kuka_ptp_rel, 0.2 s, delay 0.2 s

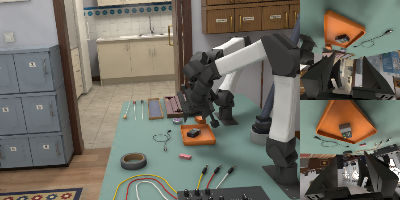R joints 39 -41 142 34 82 -6, 236 -136 113, 47 54 -70, -74 67 2, 75. L joints 51 -3 117 26 72 -23, 273 -17 113, 15 -67 -73, 98 19 3, 75. Camera 508 1128 523, -5 -96 -27, -100 7 -7

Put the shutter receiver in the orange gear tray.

END
